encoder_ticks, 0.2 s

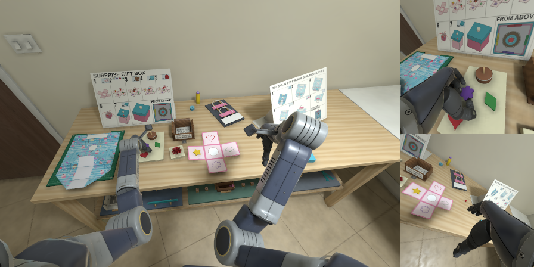R joints -40 40 49 112 -24 -99 -20, 500 -191 1000, 1 1 -100, 100 -5 1, 96, tips 15 -12 123, 21 106 124, 4 106 125, -13 107 122, -28 104 102. L joints -3 34 27 52 -17 -39 42, 671 314 773, 34 -28 -90, -64 -77 0, 26, tips 16 -18 106, 16 -75 108, 6 -43 74, -10 -40 66, -21 -39 59. Torso joints 610. Base. Camera 115 5 1471, 69 4 -73, 5 -100 0
1591,2503,2601,3322,1778,926,1816,96,15,-12,123,21,106,124,4,106,125,-13,107,122,-28,104,102,2017,2436,2355,2635,1857,1607,2523,26,16,-18,106,16,-75,108,6,-43,74,-10,-40,66,-21,-39,59,610,0,0,2048

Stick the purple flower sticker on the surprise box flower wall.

1591,2503,2601,3322,1778,926,1816,96,15,-12,123,21,106,124,4,106,125,-13,107,122,-28,104,102,2019,2437,2355,2621,1852,1620,2528,26,17,-18,107,16,-75,108,6,-43,74,-10,-40,65,-22,-39,59,610,0,0,2048
